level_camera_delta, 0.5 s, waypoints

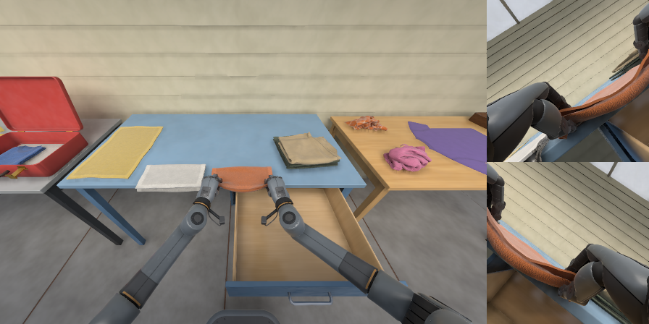R 111 575 471, -13 66 74, -12 -75 65, 7, tips 17 29 124, 24 52 125, 6 52 125, -13 49 122. L -112 574 474, 15 65 75, -11 76 -64, 6, tips 16 -33 125, 24 -55 126, 6 -56 127, -13 -49 122. Base. Head 0 43. Camera 1418, 0 68 73, 100 0 0

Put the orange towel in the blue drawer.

R501490500500500500493t504534487i499482492m500490494r501499500 L500490500500500500494t504466486i498519491m500514493r500501499 B500500500 E499501
